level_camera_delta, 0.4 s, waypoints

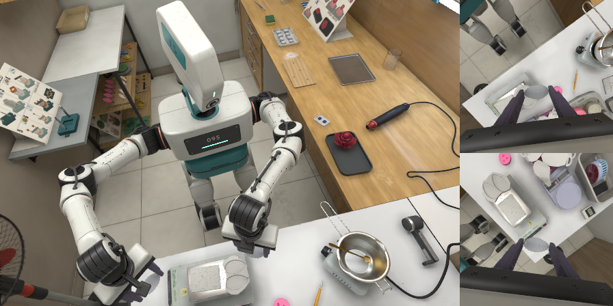R -315 752 127, 0 100 0, -61 0 -79, 68. L -23 753 212, 0 100 0, 97 0 -26, 64. Base. Camera 990, -10 80 59, 99 12 0

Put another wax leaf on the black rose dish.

R500500500500501500498 L500500500501500500497 B486498633
